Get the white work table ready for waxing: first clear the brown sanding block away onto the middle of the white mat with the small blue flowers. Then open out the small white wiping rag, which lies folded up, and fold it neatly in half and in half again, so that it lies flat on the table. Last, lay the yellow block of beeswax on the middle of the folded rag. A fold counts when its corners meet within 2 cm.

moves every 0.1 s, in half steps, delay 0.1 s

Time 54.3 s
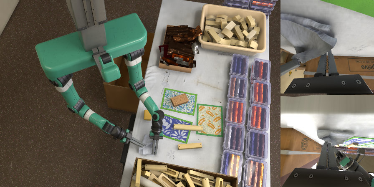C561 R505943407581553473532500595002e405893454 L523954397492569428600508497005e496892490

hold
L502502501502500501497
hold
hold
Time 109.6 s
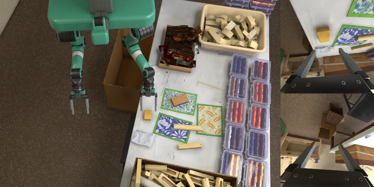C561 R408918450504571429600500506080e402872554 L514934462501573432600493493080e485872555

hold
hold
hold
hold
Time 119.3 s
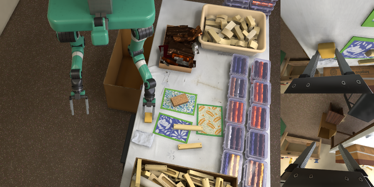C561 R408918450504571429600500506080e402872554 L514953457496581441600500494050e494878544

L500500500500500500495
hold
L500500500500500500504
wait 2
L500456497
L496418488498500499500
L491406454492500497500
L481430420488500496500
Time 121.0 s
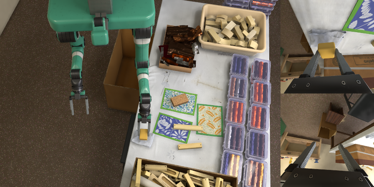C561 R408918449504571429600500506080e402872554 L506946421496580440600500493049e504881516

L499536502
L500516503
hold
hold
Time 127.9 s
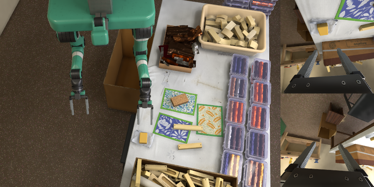C561 R408918450504571429600500506080e402872554 L508920433499560420600494494068e501879543

L467550499525504503460
L452568495532506503460
L450570494532506503460
L453570497527508504460
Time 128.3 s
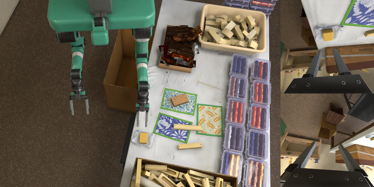C561 R408918450504571429600500506080e402872554 L501930432496572430599496490028e504881536

L458570497522508503500
L470572498520506502500
L480570498522502501500
L491564499517500500500
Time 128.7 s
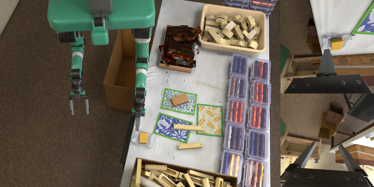C561 R408918450504571429600500506080e402872554 L495943432493580441599499487000e504882528

L497556500510500500500
L501544506
L501530508
L499518512
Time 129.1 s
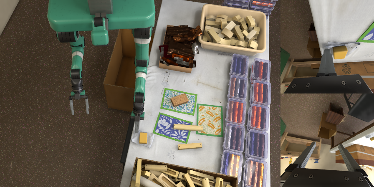C561 R408918450504571429600500506080e402872554 L495952432493583444599500487000e504882524

L498510516
L499506519
L499502519
hold
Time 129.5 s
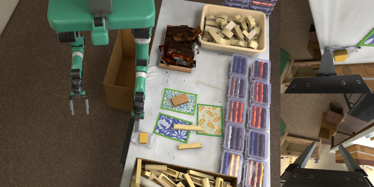C561 R408918450504571429600500506080e402872554 L495953435493583444599500487000e504882527

L498496506
L499478502
L499454504
L501434508493500500500
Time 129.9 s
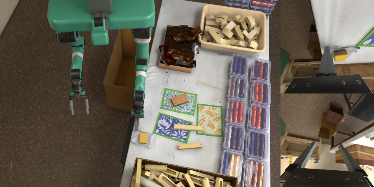C561 R408918450504571429600500506080e402872554 L494950436493583444599500487000e504881529

L504424512484500501540
L506416519474500502540
L506410526469500502540
L505406531463500503540
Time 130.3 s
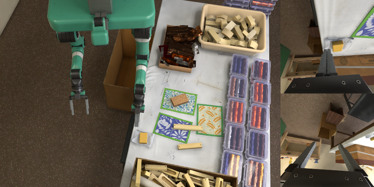C561 R408918449504571429600500506080e402872554 L495935439492575435599499487015e505880540

L505410531466500503540
L505436521474500502540
L503466510487500501536
hold
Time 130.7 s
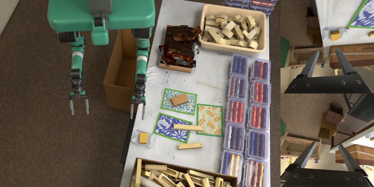C561 R408918450504571429600500506080e402872554 L496923444491564424599498487073e506876551

hold
hold
hold
hold
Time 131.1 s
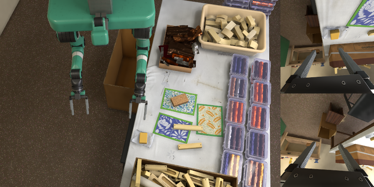C561 R408918450504571429600500506080e402872554 L496923443491564423599498487080e506876551

hold
hold
hold
hold
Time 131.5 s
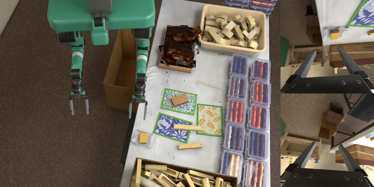C561 R408918450504571429600500506080e402872554 L496923443491564423599498487080e506876551

done
